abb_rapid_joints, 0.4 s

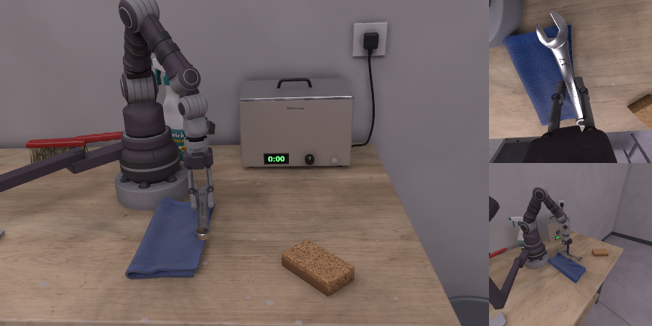R joints 24 28 27 128 14 26 30, 207 -8 64, 0 0 -100, 58 81 0, 17. Camera 871 -451 497, -70 58 -41, 66 75 -5
MoveAbsJ [23.5,28.4,27.2,127.8,13.8,25.9,30.4], vmax, fine, tool0;
g_MoveTo 17.2;

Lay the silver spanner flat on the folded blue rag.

MoveAbsJ [30.9,37.2,19.6,127.4,12.3,16.6,26.0], vmax, fine, tool0;
g_MoveTo 0.0;
